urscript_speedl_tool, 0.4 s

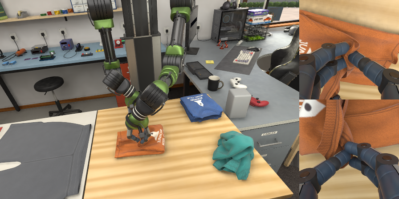R -91 545 656, 9 99 -12, -100 8 -5, 0, tips 0 -6 145, 12 3 148, -12 6 147. L -83 548 530, -2 99 12, -98 0 -21, 0, tips 0 7 145, 12 -8 146, -12 -6 147. Base. Camera 632, -4 55 84, 100 7 0

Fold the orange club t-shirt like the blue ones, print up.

speedl(in_tool([-0.001, 0.068, 0.040, 0.02, -0.01, -0.06]), a=5) # right
rq_move(255) # right
set_thumb([0.000, 0.000, 0.000]) # right
set_index([0.000, 0.000, 0.000]) # right
set_middle([0.000, 0.000, 0.000]) # right
speedl(in_tool([0.001, 0.062, 0.044, 0.01, 0.01, 0.06]), a=5) # left
rq_move(255) # left
set_thumb([0.000, 0.000, 0.000]) # left
set_index([0.000, 0.000, 0.000]) # left
set_middle([0.000, 0.000, 0.000]) # left
set_base([0.000, 0.000, 0.000])
